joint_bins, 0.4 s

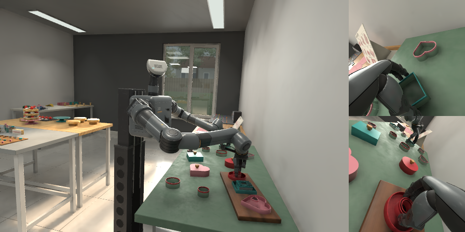R joints 57 36 -53 83 91 -67 -44, 596 -13 51, -1 0 -100, -1 100 0, 38, tips 16 20 124, 26 74 125, 6 74 125, -13 42 58. L joints -24 74 2 110 30 -71 91, 430 591 32, 1 0 -100, -40 -92 -1, 83, tips 16 3 123, 28 -96 125, 6 -96 125, -13 -40 67. Torso joints 669. Base. Camera 691 -1133 481, -39 91 -13, 92 40 5

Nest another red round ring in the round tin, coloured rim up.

128 128 128 128 128 128 128 105 127 118 129 128 133 128 128 133 129 128 128 129 128 128 128 128 128 128 128 193 128 124 129 128 131 128 128 133 128 128 128 128 128 128 128 128
